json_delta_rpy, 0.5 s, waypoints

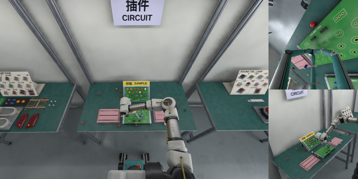R 508 -69 816, -7 -51 -86, 94 26 -23, 11, tips 0 -13 198, 5 3 198, -14 8 199. Base. Camera 76 -3 1882, 58 0 -81, 0 -100 0

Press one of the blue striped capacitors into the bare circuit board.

{"arm": {"position": {"x": -11.1, "y": -94.7, "z": 27.8}, "rotation": {"roll": 0.4, "pitch": -2.7, "yaw": -0.3}, "grip": 0.00, "thumb": {"thumb_x": 0.0, "thumb_y": 4.8, "thumb_z": -0.9}, "index": {"index_x": -3.2, "index_y": -0.8, "index_z": -1.3}, "middle": {"middle_x": 10.4, "middle_y": -8.5, "middle_z": -4.1}}, "base": {"forward": 0.0, "left": 0.1, "turn_left": 0.0}}
